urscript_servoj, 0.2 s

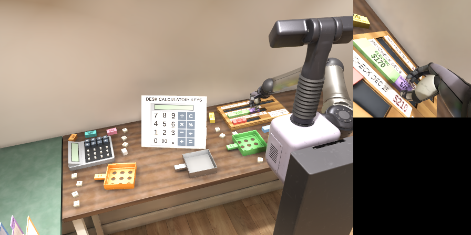R joints 109 34 38 84 -111 -29 71, 619 -184 51, 0 0 -100, 100 -3 0, 29, tips 12 18 105, 21 59 106, 5 60 106, -9 36 47. Torso joints 825. Base. Camera -584 558 995, 78 -21 -59, -29 -95 -5
servoj([1.9031, 0.6017, 0.6569, 1.4631, -1.9428, -0.5072, 1.2445])
rq_move(163)
set_thumb([0.012, 0.018, 0.105])
set_index([0.021, 0.059, 0.106])
set_middle([0.005, 0.060, 0.106])
set_ring([-0.009, 0.036, 0.047])
set_torso([0.825])
set_base([0.000, 0.000, 0.0000])

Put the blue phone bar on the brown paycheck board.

servoj([2.0837, 0.7327, 0.6183, 1.6662, -1.9353, -0.5788, 1.2129])
rq_move(133)
set_thumb([0.012, 0.014, 0.105])
set_index([0.020, 0.065, 0.106])
set_middle([0.005, 0.065, 0.105])
set_ring([-0.008, 0.034, 0.052])
set_base([0.000, 0.000, -0.0002])
